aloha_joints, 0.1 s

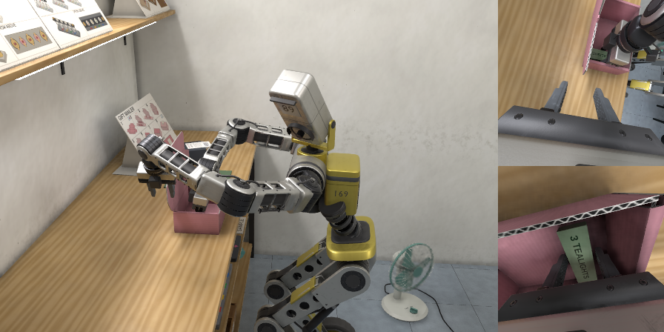R joints 103 -7 -101 80 -85 79 -99, 419 116 18, 17 1 -98, -9 100 -1, 52. L joints 118 56 -99 78 -53 93 -58, 482 276 197, 5 -47 -88, -100 -9 -1, 49. Torso joints 232. Base. Camera -35 1635 863, 16 -91 -37, -98 -18 0
[2.065, 0.979, -1.724, 1.353, -0.928, 1.630, -1.019, 0.45, 1.791, -0.120, -1.758, 1.399, -1.491, 1.381, -1.726, 0.48, 0.232, 0.000, 0.000, 0.000]

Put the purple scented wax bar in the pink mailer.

[2.065, 0.979, -1.724, 1.354, -0.928, 1.629, -1.019, 0.45, 1.865, -0.112, -1.687, 1.383, -1.429, 1.458, -1.753, 0.48, 0.232, 0.000, 0.000, 0.000]
